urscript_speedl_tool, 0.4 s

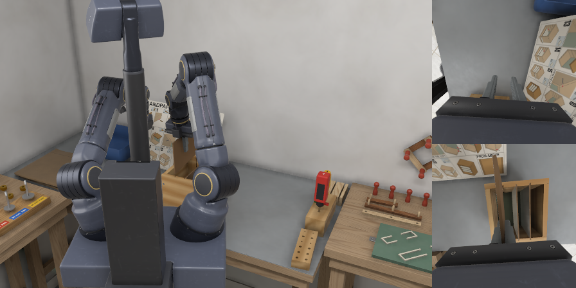R -124 786 1595, 7 98 16, 91 0 -42, 4. L -312 843 1752, 0 100 -1, 42 1 91, 30. Base. Camera 1019, 0 43 90, 100 0 0

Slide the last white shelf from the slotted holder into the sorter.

speedl(in_tool([-0.005, 0.004, 0.018, 0.00, 0.01, -0.03]), a=5) # right
rq_move(255) # right
speedl(in_tool([0.000, -0.001, -0.001, 0.00, 0.00, 0.00]), a=5) # left
rq_move(186) # left
set_base([0.000, 0.000, 0.000])
